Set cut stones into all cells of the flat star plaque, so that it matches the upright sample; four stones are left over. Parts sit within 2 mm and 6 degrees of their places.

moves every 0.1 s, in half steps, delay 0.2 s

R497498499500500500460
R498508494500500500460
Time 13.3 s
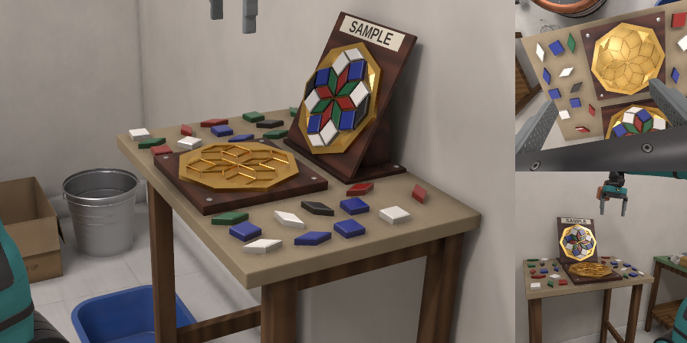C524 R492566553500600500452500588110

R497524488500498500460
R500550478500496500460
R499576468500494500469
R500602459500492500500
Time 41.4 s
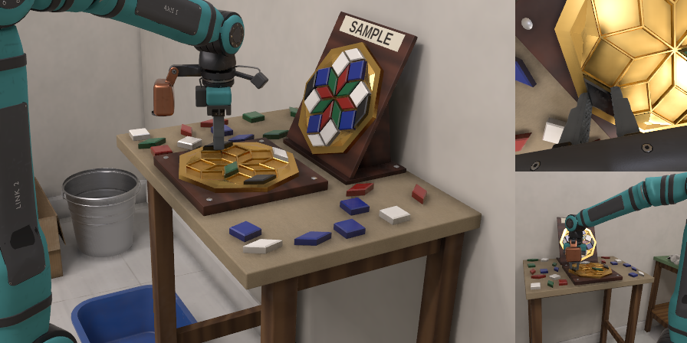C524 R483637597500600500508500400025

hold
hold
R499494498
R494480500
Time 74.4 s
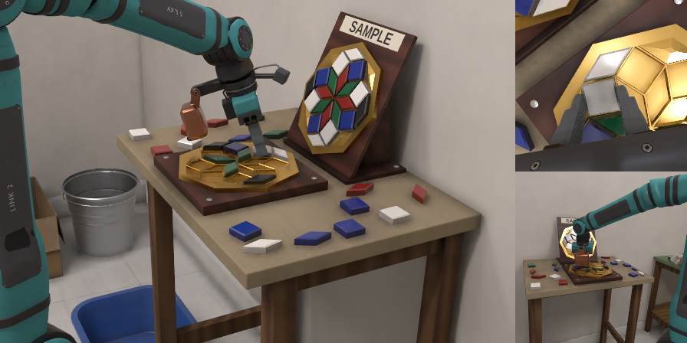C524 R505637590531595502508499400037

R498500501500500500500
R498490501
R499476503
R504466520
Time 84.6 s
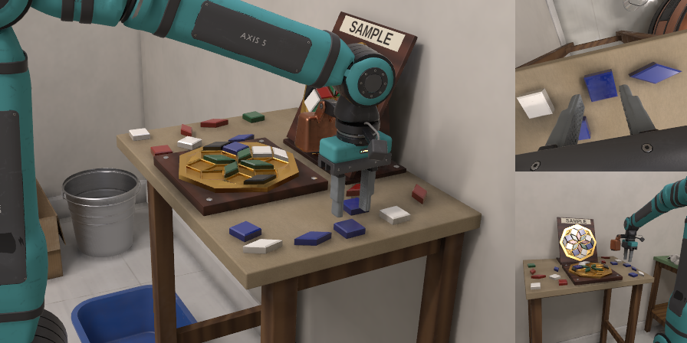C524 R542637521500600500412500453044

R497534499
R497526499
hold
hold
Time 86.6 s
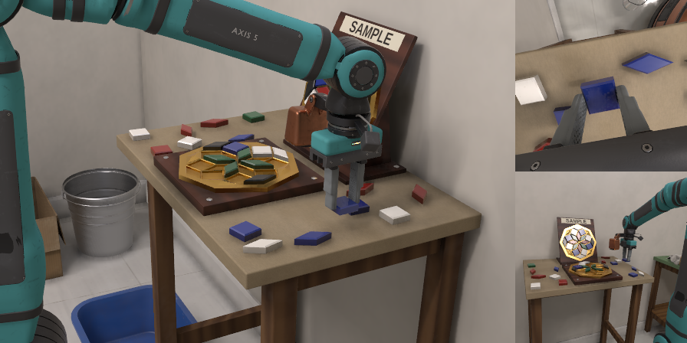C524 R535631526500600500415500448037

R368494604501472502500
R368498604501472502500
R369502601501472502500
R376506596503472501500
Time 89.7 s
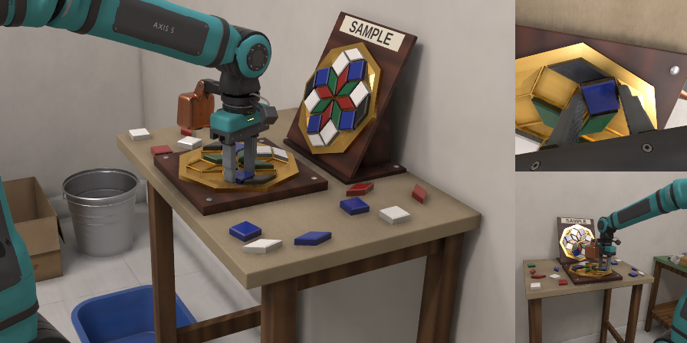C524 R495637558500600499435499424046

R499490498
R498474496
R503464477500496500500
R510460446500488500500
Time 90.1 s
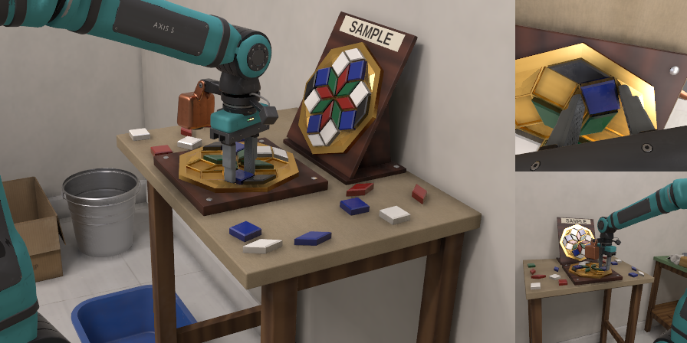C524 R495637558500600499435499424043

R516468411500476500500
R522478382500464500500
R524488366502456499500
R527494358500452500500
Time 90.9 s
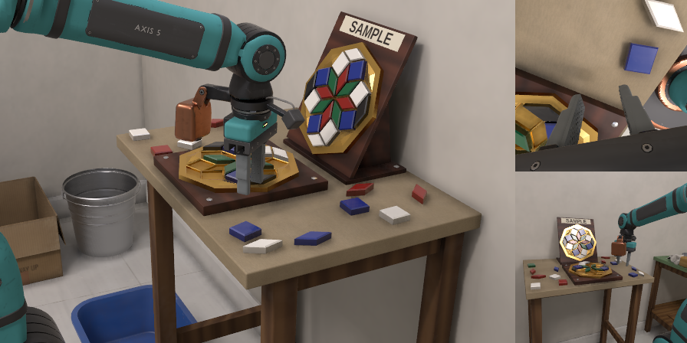C524 R500631530499600501461500408043

R522514378497456499500
R518522403497464499500
R511524434497474499500
hold
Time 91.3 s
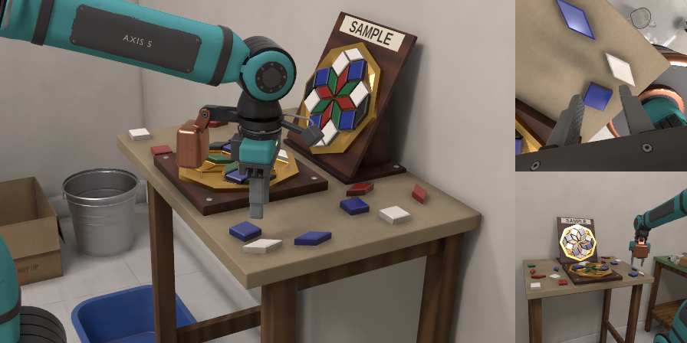C524 R504632509500600501487501401043

R501508482
hold
R498500496
hold
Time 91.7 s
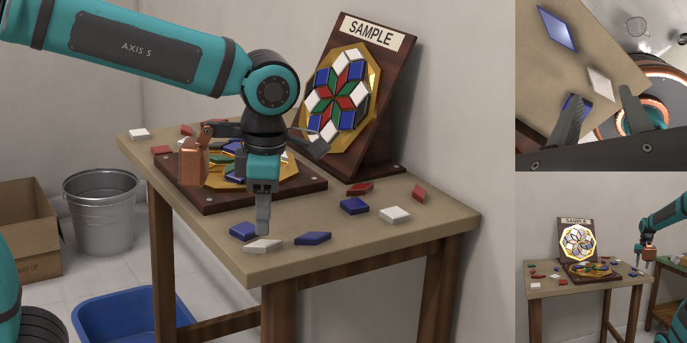C524 R505635504500600501494501400043

hold
R499520498500500500488
R499538498
R499550498
R500546500
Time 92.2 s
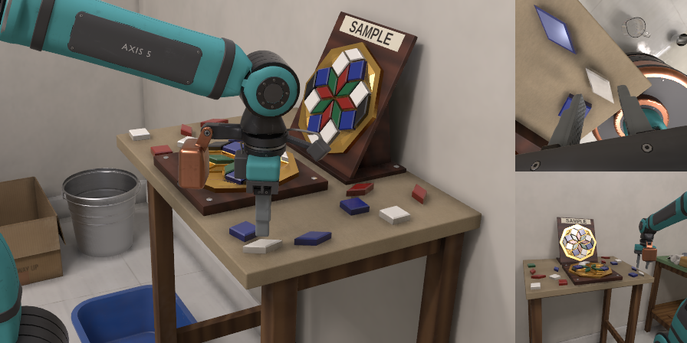C524 R505637504500600500494500400031

R498532501
hold
hold
hold
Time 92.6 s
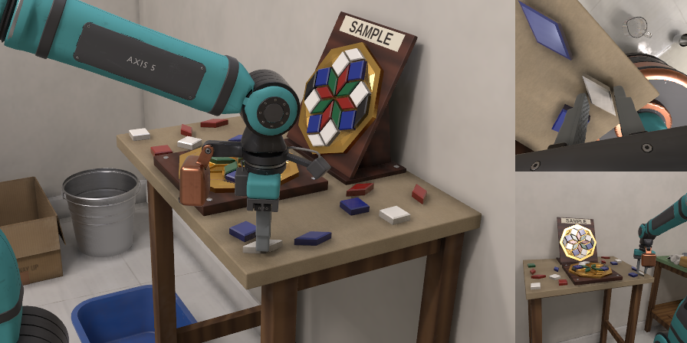C524 R505643504500600500494500400031

R499498498
hold
R499498498500500500469
hold
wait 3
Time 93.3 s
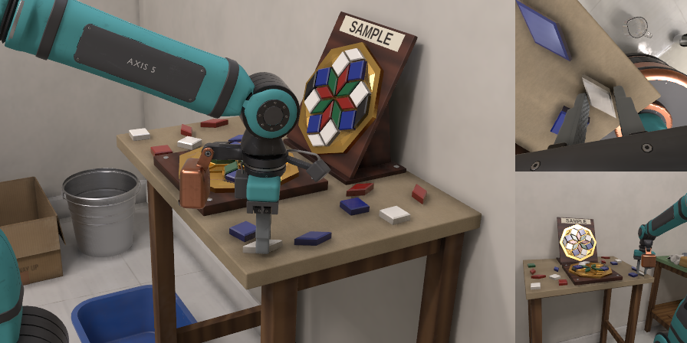C524 R505643504500600500494500400031

hold
R498494501
R498478501
R497458503500502500500
R487430521500512500500
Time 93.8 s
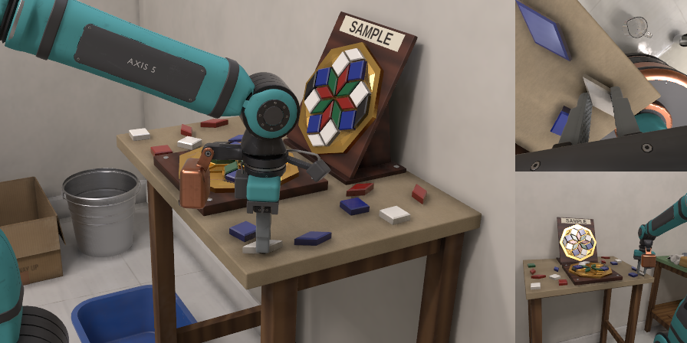C524 R505643504500600500494500400025

R473414544500528500500
R455422578500550500500
R440442606500570500500
R429468625500584500500
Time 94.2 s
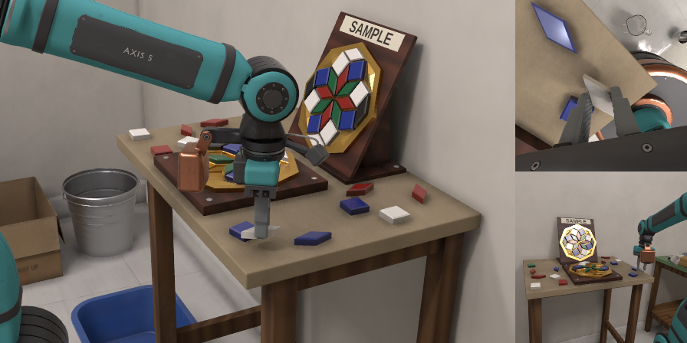C524 R504634507500600500486500401025

R423484637500590500500
R420492640503594501500
R419496643503596501500
R419498643504598500500
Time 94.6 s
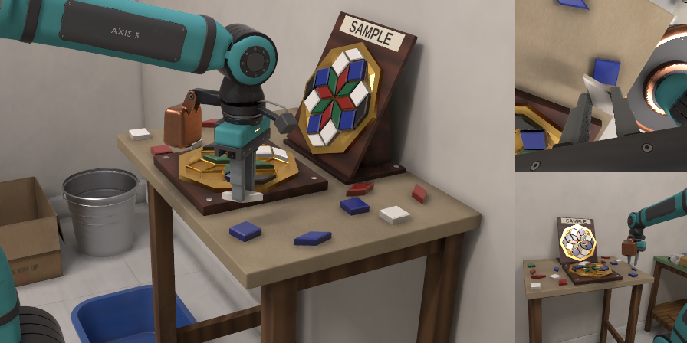C524 R494628525501600499448499415025

R419500643503598501500
R420504640503596501500
R424508632503590501500
R436516610503576501500
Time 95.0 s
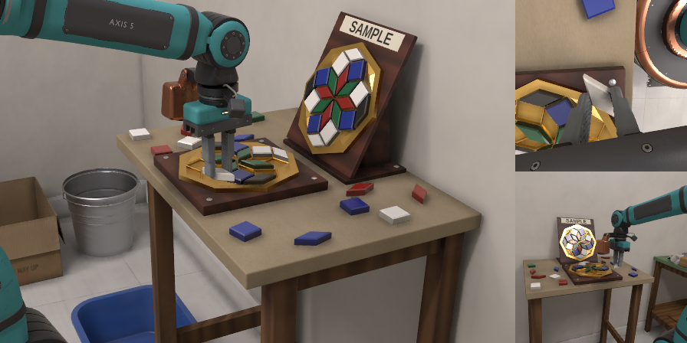C524 R483628546500600499413500450025

R449522585503558501500
R468518553503536501500
R482512529
hold
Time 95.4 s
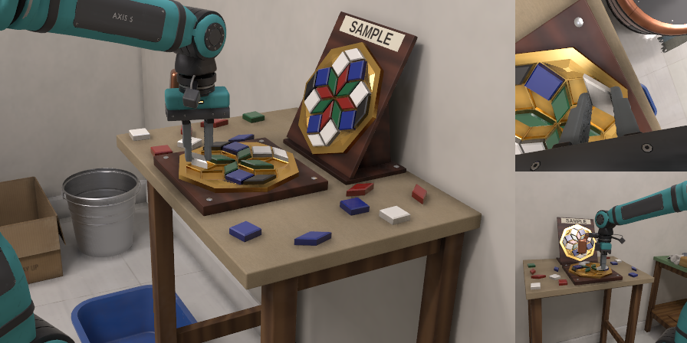C524 R475630561500600499401500484025

hold
hold
hold
R499512498
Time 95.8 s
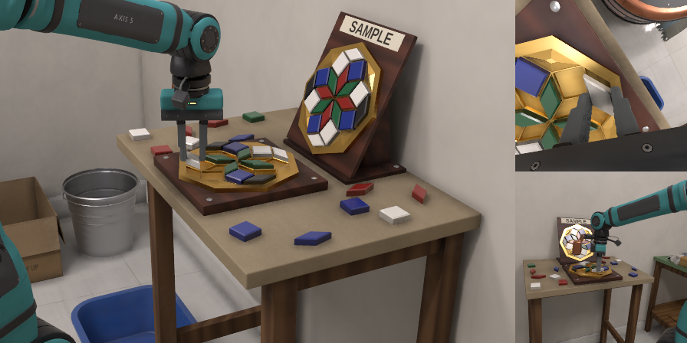C524 R473632565500600500400500492025

R499524498
R499532498
R499530498501500497500
R499520498
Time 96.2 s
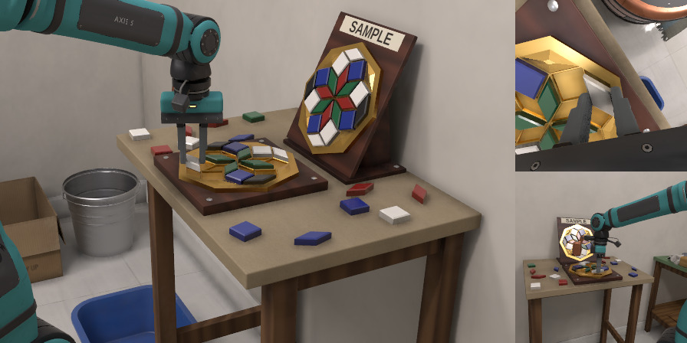C524 R473634565500600500400500492025

hold
R499504498
hold
hold
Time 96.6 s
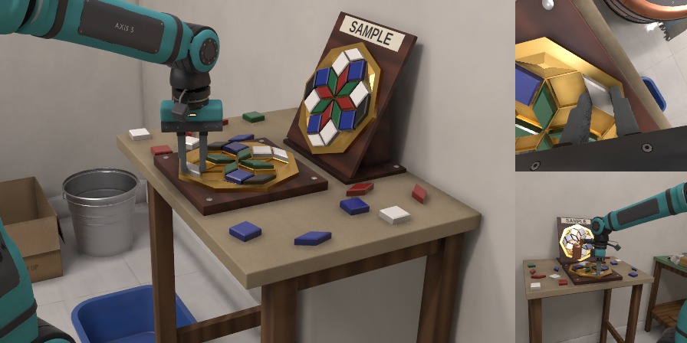C524 R473637565501600500400501492025

R497498499500500500510
R497498499500500500506
hold
hold
R499496498
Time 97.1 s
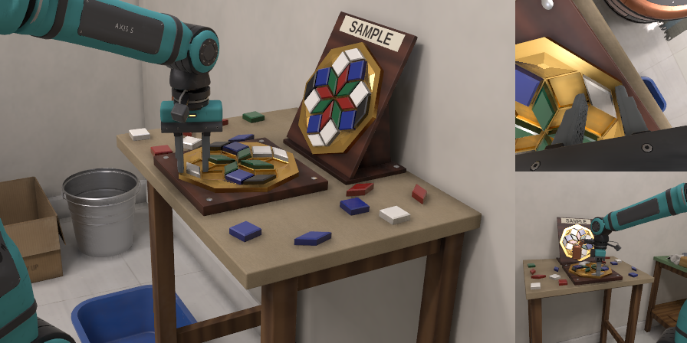C524 R473637565501600501400501492031

R497482503
R492466512
R476460541500498500500
R459462572500494500500
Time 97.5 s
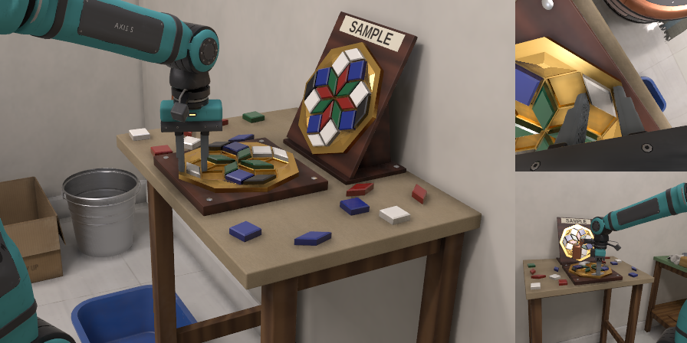C524 R472636566501600501400501492031

R441474601498488501500
R430484621498484501500
R424492632501482502500
R421496636501480502500
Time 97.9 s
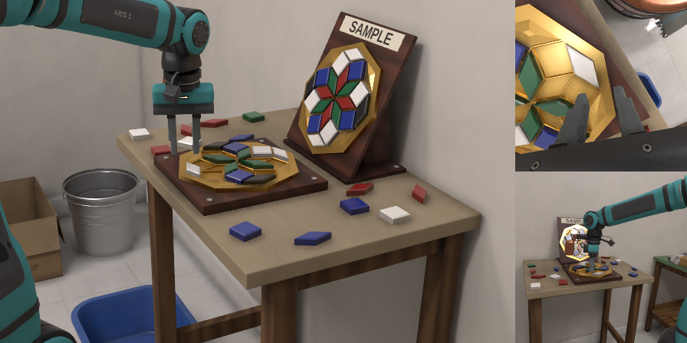C524 R466631578501600500401501487031

R421498638501480502500
R421500638501480502500
R420500638501480502500
R421500638503480501500
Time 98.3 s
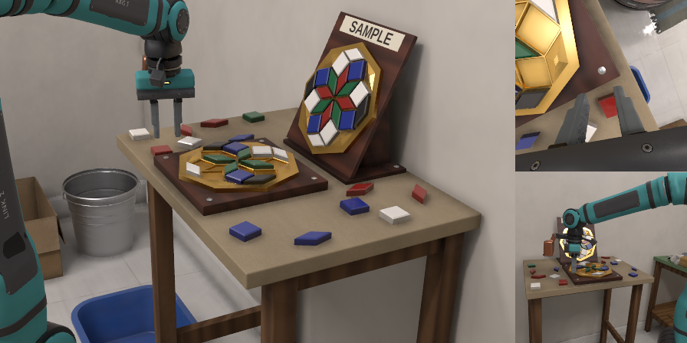C524 R455631598501600499403500478031

R422504633503480501500
R428510626503482501500
R440518604501484502500
R453524579501488502500
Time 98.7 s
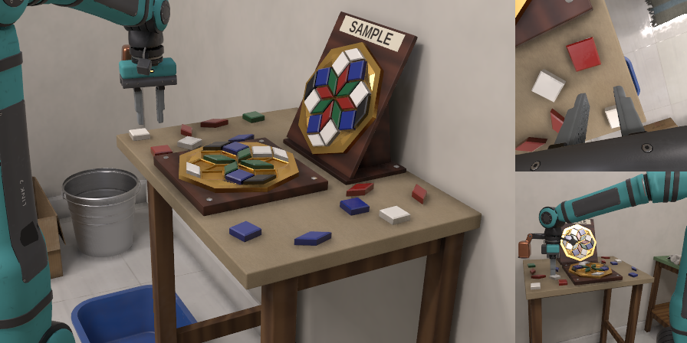C524 R444631618501600500405500468031

R470520547
hold
hold
hold
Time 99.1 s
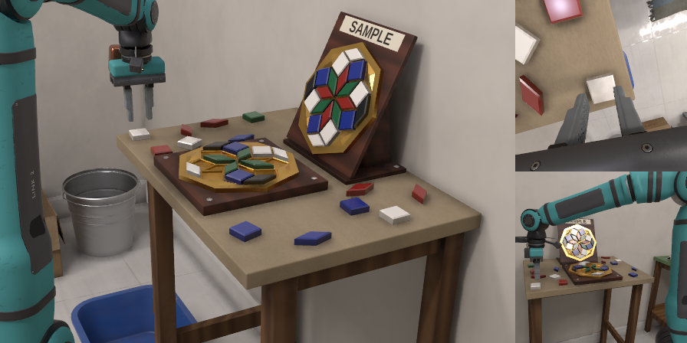C524 R438635628500600500407500463031

hold
hold
R500508500500498500513
R500518500
R500528500
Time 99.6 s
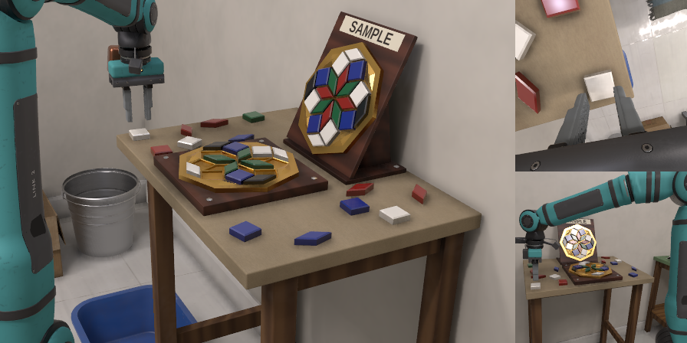C524 R438635629500600500407500463032

R500532500
R499534498
R499534498
R499526498
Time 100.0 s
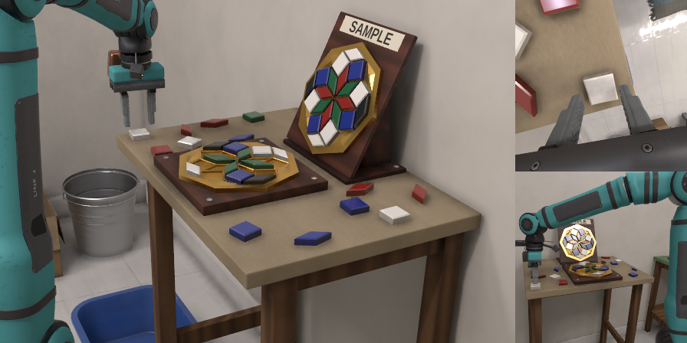C524 R438639629500600500407500462044

hold
hold
hold
hold
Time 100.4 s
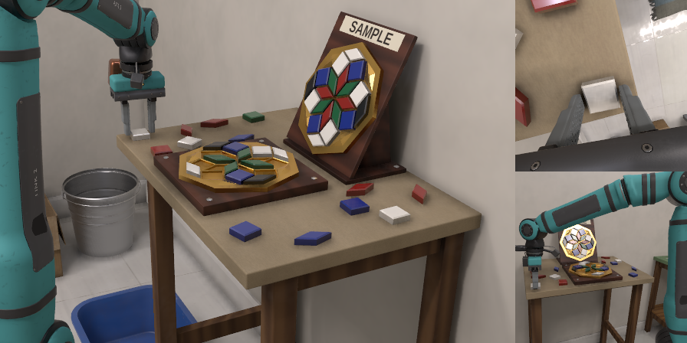C524 R438643629500600500407500462044

R499498498500500500460
R499498498500500500460
R499498498500500500490
R499498498502500499490
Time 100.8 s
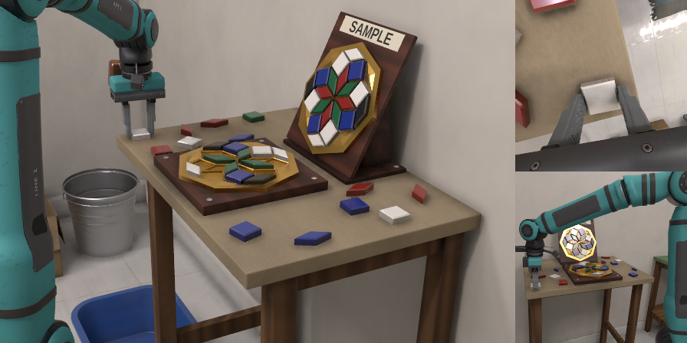C524 R438643629500600500407500462037

R499494498502500499490
R499478498
R502456495
R517428480500504500500
R539412459500508500500
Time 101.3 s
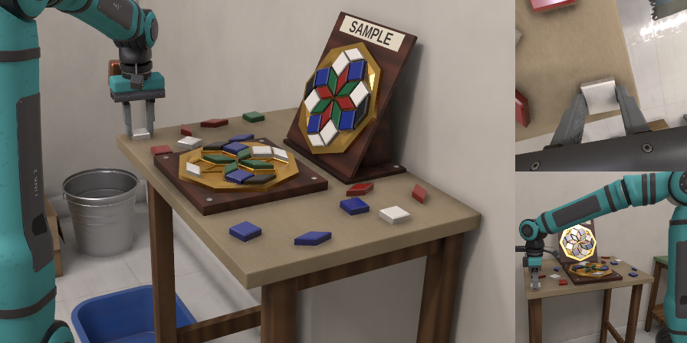C524 R438642629500600500408500462037

R567418433500514500500
R590440410500518500500
R605466395498522501500
R613484387498524501500
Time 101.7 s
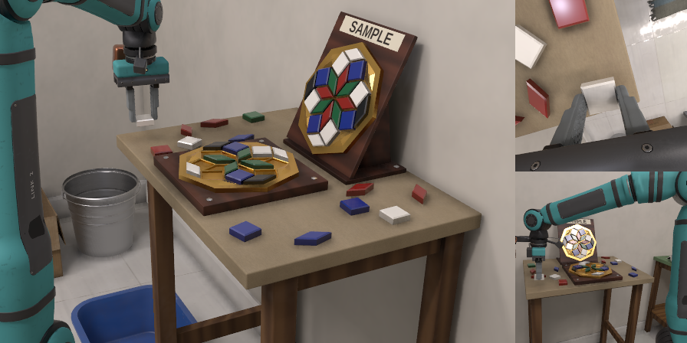C524 R442632625500600500406500465037

R616492384499524498500
R617496381499524498500
R616500384499524498500
R609506389499524498500
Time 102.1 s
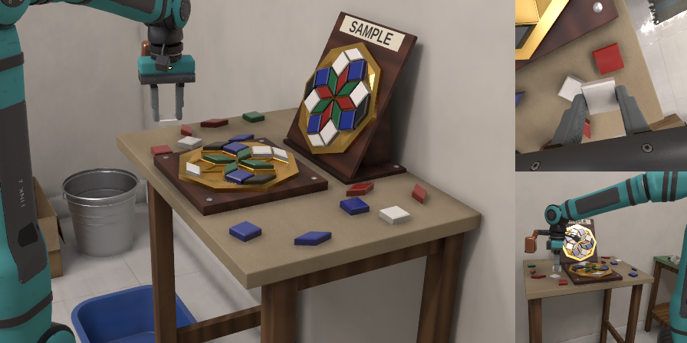C524 R460629608499600500403499477037

R593514406497520499500
R571520426497516499500
R545518453
hold
